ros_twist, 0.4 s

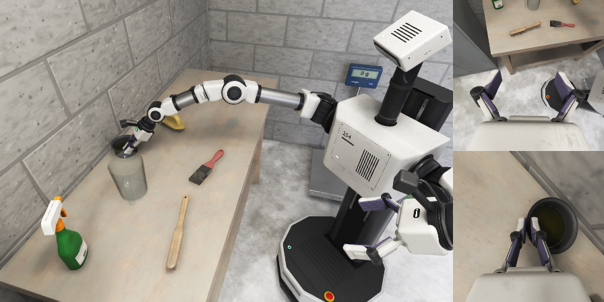R 816 -577 927, 65 -17 -74, 1 -97 24, 9. L 552 275 1258, 33 -68 -65, -87 -49 7, 96. Camera 900 425 1693, -37 -66 -65, -87 49 0

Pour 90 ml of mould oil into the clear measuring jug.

right_twist: {linear: {x: 0.000, y: -0.003, z: 0.050}, angular: {x: 0.00, y: 0.00, z: 0.00}}
right_gripper: {position: 0.000}
left_twist: {linear: {x: 0.001, y: -0.001, z: 0.000}, angular: {x: 0.00, y: 0.00, z: 0.00}}
left_gripper: {position: 0.096}
